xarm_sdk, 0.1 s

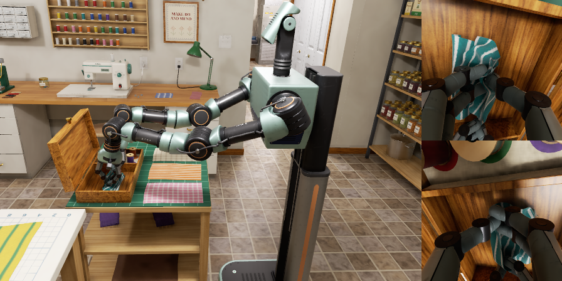R 717 -51 914, 24 12 -96, -97 13 -22, 0, tips 0 2 143, 12 5 145, -12 13 146. L 717 52 912, 24 -11 -97, 97 12 22, 0, tips 0 2 144, 12 -13 145, -12 -10 146. Base. Camera 398 1207 1582, -7 -92 -40, -100 6 3
right.set_servo_cartesian([716.9, -51.1, 914.2, -167.1, 8.5, -96.0])
right.set_gripper_position(0)
right.move_thumb(0.0, 1.9, 142.9)
right.move_index(11.5, 4.7, 145.3)
right.move_middle(-11.5, 13.1, 145.7)
left.set_servo_cartesian([716.5, 52.1, 911.6, 167.0, 7.6, 95.1])
left.set_gripper_position(0)
left.move_thumb(0.0, 1.7, 144.2)
left.move_index(11.5, -13.3, 144.6)
left.move_middle(-11.5, -10.3, 146.5)
base.move(0.0, 0.0, 0.0)

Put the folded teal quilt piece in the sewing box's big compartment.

right.set_servo_cartesian([721.9, -51.0, 911.4, -165.7, 8.6, -95.8])
right.move_thumb(0.0, 9.7, 138.8)
right.move_index(11.5, -1.3, 142.8)
right.move_middle(-11.5, 5.1, 142.7)
left.set_servo_cartesian([721.6, 51.8, 908.9, 165.6, 7.7, 95.0])
left.move_thumb(0.0, -8.0, 139.1)
left.move_index(11.5, -9.6, 143.5)
left.move_middle(-11.5, 0.7, 142.4)
base.move(0.0, -0.1, 0.0)
